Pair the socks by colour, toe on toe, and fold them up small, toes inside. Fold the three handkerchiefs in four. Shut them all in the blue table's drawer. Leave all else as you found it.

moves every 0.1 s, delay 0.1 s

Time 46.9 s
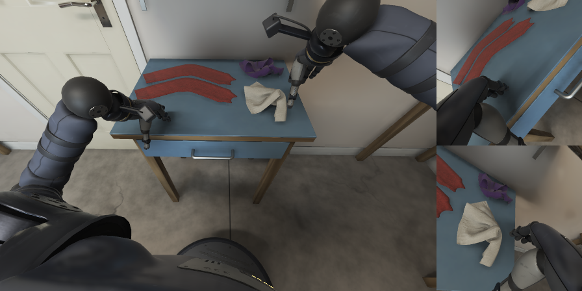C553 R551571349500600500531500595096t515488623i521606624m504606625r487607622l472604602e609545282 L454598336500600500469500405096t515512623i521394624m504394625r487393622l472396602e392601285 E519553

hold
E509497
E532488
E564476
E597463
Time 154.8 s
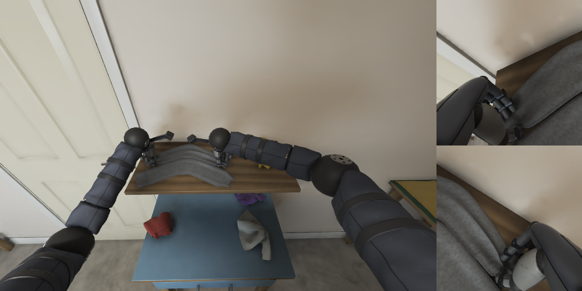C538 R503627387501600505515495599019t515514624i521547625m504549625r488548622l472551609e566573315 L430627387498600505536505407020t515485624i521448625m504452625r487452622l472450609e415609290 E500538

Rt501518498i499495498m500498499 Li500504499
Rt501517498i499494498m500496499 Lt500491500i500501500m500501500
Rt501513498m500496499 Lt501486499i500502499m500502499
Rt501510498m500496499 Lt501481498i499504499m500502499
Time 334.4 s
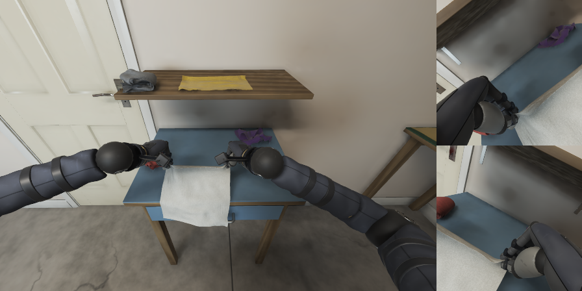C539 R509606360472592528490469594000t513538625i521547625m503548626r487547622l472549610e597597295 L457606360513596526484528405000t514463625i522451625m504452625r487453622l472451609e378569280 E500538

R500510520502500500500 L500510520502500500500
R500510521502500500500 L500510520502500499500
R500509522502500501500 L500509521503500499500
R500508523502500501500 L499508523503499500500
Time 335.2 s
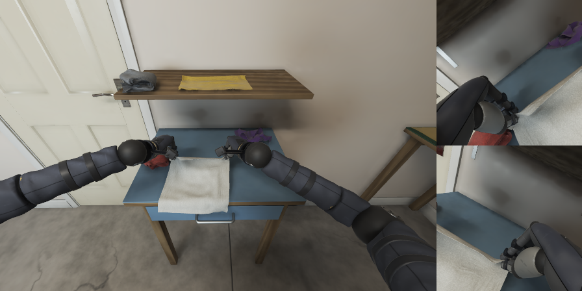C539 R509614380471590532491464593000t513538625i521547625m503548626r487547622l472549610e591597298 L457614380515593534484536408000t514463625i522451625m504452625r487453622l472451609e385575287 E500538

R500504514 L500504514502500500500
hold
R501499500
hold
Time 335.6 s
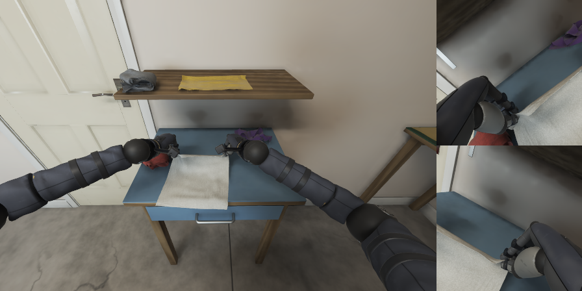C539 R509615384471590533491463592000t513538625i521547625m503548626r487547622l472549610e590598299 L457615383515592535484537409000t514463625i522451625m504452625r487453622l472451609e387576289 E500538

hold
hold
R500501507501499500500 L500500505501499500500
R500501513 L500500509
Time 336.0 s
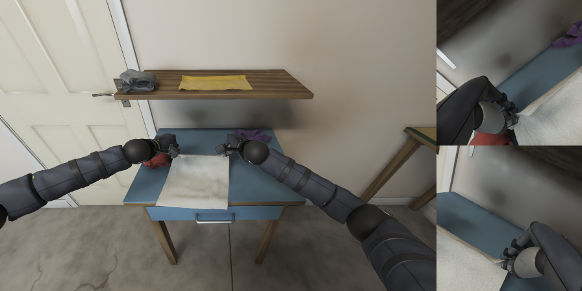C539 R509615385471590534490462592000t513538625i521547625m503548626r487547622l472549610e590598299 L457615384514592536485538409000t514463625i522451625m504452625r487453622l472451609e387576289 E500538

R501501517501498500500 L500501511501498499500
R500501517502498501500 L500502511502498499500e505500505
R500501516502499501500 L501502510502499500500
R501501515502499500500 L500500509502499500500
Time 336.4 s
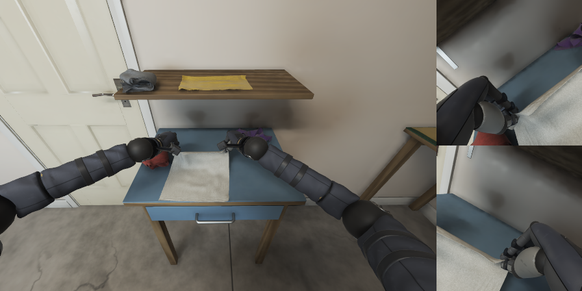C539 R509615392469589535489460591000t513538625i521547625m503548626r487547622l472549610e587596301 L457616389514591538487540409000t514463625i522451625m504452625r487453622l472451609e390576291 E500538

R501500510 L501500506501499500500
R500499502 L500499501
R500494494502500500500 L500494495501500500500
R500490488504501500500 L499490491502500500500
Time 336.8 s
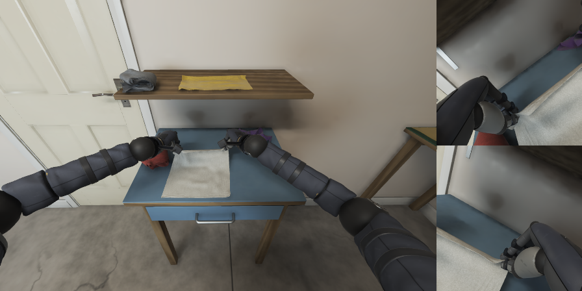C539 R509614394469588536488459590000t513538625i521547625m503548626r487547622l472549610e587596301 L457615390514591540488541410000t514463625i522451625m504452625r487453622l472451609e390576291 E500538

R499489484504501499500e508502495 L499489487
R499491481504501499500e509503494 L499490485501500500500
R499493479504501500500e509506492 L499492483502500500500
R498495476504501500500 L499495480502500500500
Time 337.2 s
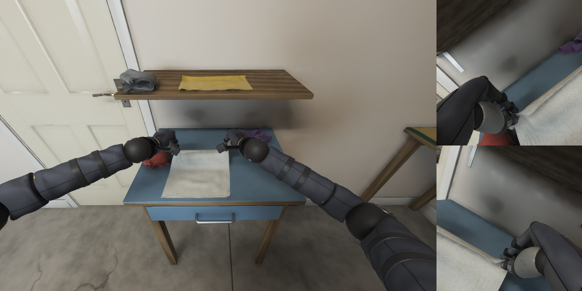C539 R509610386471586542489453588000t513538625i521547625m503548626r487547622l472549610e590598298 L457610384514590542488544411000t514463625i522451625m504452625r487453622l472451609e386576288 E500538

R498496474504501499500 L499496478502500500500
R498498472504501499500 L498498477502500500500
R498501471504501499500 L498500476
R498503470504501499500 L498503476501500500500
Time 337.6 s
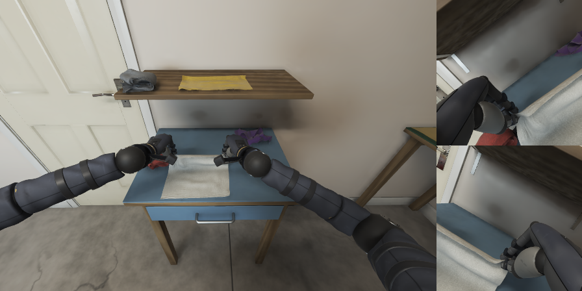C539 R508609374472583548490447584000t513538625i521547625m503548626r487547622l472549610e593603293 L456609374514589544488546412000t514463625i522451625m504452625r487453622l472451609e382577282 E500538

R498506469504501500500e506512486 L499505475502500500500
R498508469504501500500e506512485 L499508475502500500500
R498510471504501499500e504513484 L499509476502500500500
R498511472504501499500e503514484 L498511477
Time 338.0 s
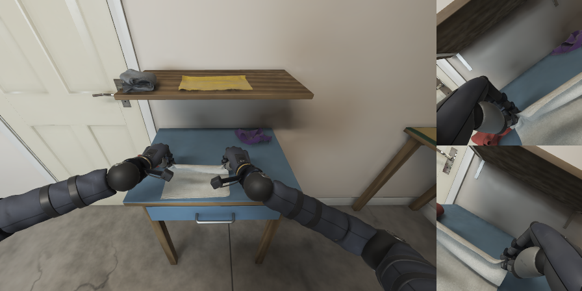C539 R507613360474580555491442581000t513538625i521547625m503548626r487547622l472549610e596609286 L455613362514587548488549414000t514463625i522451625m504452625r487453622l472451609e378579275 E500538

R498513473504501499500 L499513478501500500500
R498515475504501500500 L499515480502500500500
R498516478504501500500 L499515482
R499516480504501499500 L499516484501500500500
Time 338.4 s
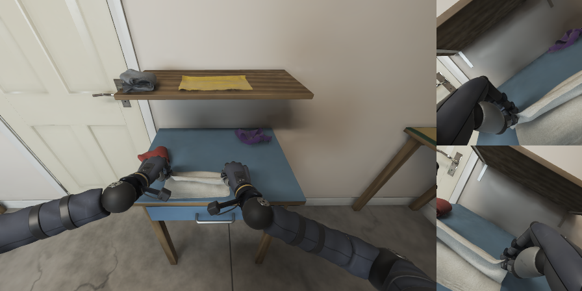C539 R507618351475576559492437577000t513538625i521547625m503548626r487547622l472549610e596616278 L455619354514586549488551415000t514463625i522451625m504452625r487453622l472451609e375582269 E500538

R499516484504501499500 L499516487502500500500e498505492
R499516487504501500500 L499516490e499505494
R499510492 L500510494501500500500e500504496
Le500501499
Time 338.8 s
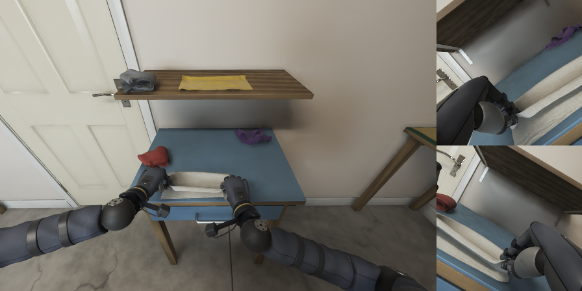C539 R506624345476573564493433574000t513538625i521547624m503548626r487547622l472549610e596620272 L455625350514585551489553416000t514463625i522451625m504452625r487453622l472451609e375584266 E500538

R500501500
L500500500
hold
R500500500501500499500
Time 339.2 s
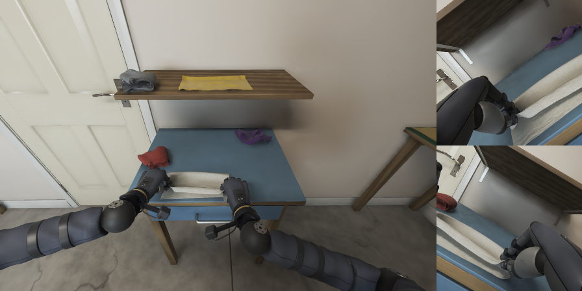C539 R506625345476573564493433574000t513538625i521547625m503548626r487547622l472549610e596620272 L455625350514585551489553416000t514463625i522451625m504452625r487453622l472451609e375584266 E500538

R500503499503502498500 L499503498500499500500
R500506497506503497500 L499505497500499501500
R499508496507504497500 L500506496500499502500
R499508496507504497500 L500505496501499502500
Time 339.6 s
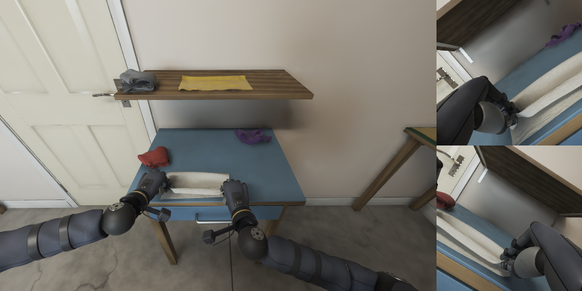C539 R506626344481569570493428569000t513538625i521547625m503548626r487547622l472549610e594622270 L454626349512585552489553416000t514463625i522451625m504452625r487453622l472451609e375585266 E500538

R500505497 L500504498
R500503499501501499500e500500501
R500501500 L500500500
hold
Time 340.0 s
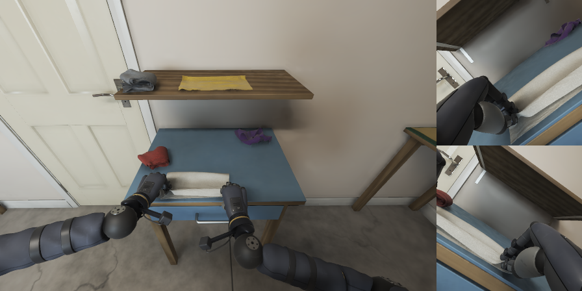C539 R506627344484567573493426567000t513538625i521547624m503549626r487547622l472549610e593623269 L454627348511585552489553416000t514463625i522451625m504452625r487453622l472451609e375586266 E500538

Ri499495498r500501500
R500500499501503497500t503510496i499501500m501500498r500506500l499505500 L499499501500499502500t502491496i499501499m500498499r500495500l499495501
R499499499502507495500t502497498i500513502m501512500r500513500l498515501 L499499502500498503500t502503498i499489501m500487500r500490500l498486501
R499499499503505496500t502489499i500519502m501517499r500516500l500519500 L500498502500498502500t501511499i500483501m500483500r500481500l500480500
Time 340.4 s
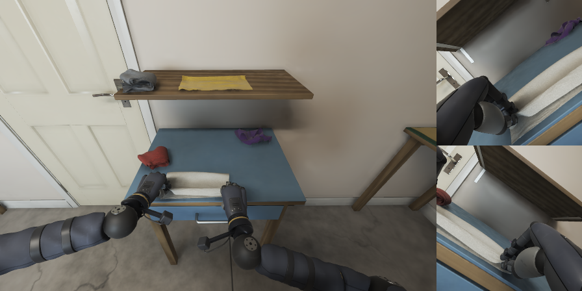C539 R506627343491566574494425566000t513537625i521549625m504553626r487552622l471554610e590625269 L454627349508585552489553416000t514463624i521449626m504448625r487449622l471446610e375586267 E500538

R499498500t503487500i500520501m501517500r500517500l501515500 L500496501t501513500i500482499r500486500l501485499
R501497500502500500500t501490500m500509499r500510500l501507499 L501495501t500510501i500488499m500490500r500491499
R500496499503500500500t500496500i500506499r500505500l501504499 L501496501i500495499r500495500l501496499
R500497499503500500500i500502499 L500496502t500501500i500499500r500496500
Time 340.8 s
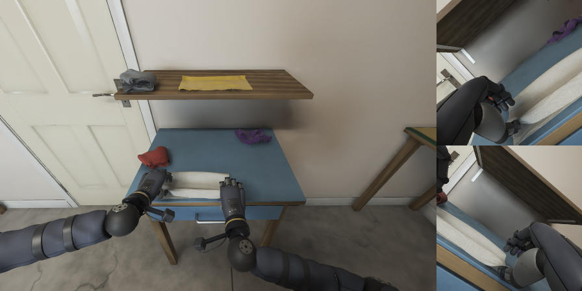C539 R506626343492563577493423563028t515525624i521568626m504568625r487568622l472569609e590625269 L454625349507585552489553416028t515475624i521432625m504432625r487434621l472431609e376586268 E500538

R500497499502500500500 L500496502
R500497499502500500500 L500496502
R500497498502500500500 L501495501
R501497491 L499490497
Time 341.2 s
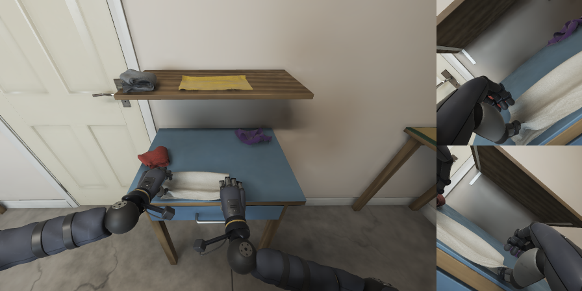C539 R506625343492561579493421561028t515525624i521568625m504568625r487568622l472571609e590625269 L454624350507585552489553416028t515475624i521432625m504431625r487431622l472429609e376585268 E500538

R502497484 L498485493
R503497480e504501492 L498482491
R504496481e505500493 L497482491
R511490490496500500500e510496498 L493483494498500501500
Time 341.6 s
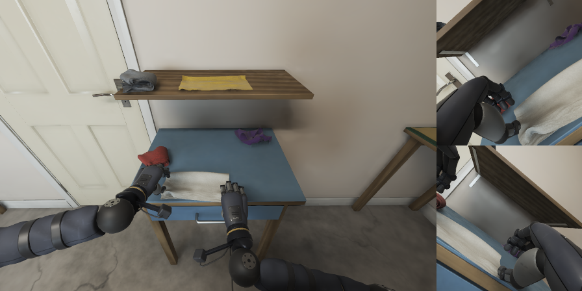C539 R508623334492561579493421561028t515525624i521569625m504568625r487568622l472571609e592626265 L453616346507585552489553416028t515475624i521432625m504431625r487431622l473429609e374582266 E500538

R519483500492501500500e514490505 L490483497497500501500
R523479505490501499500 L488482499496500500500
R523478505489500499500 L488483499496500500500
R523478505489500499500 L488483498496500501500
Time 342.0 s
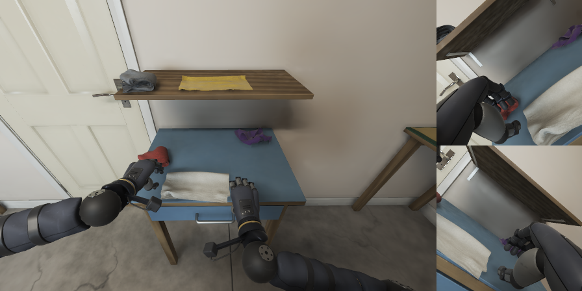C539 R517616336493571570493430571028t515525624i521569625m504568625r487568622l472571609e598621268 L448609345506588548489548413028t515475624i521432625m504431625r487431622l472429609e370575263 E500538

R523479505490500499500 L487482498496500501500
R523479505490500499500 L488482499496501501500
R521480504491500499500 L489484499496501500500
R513488502494500499500 L493490499
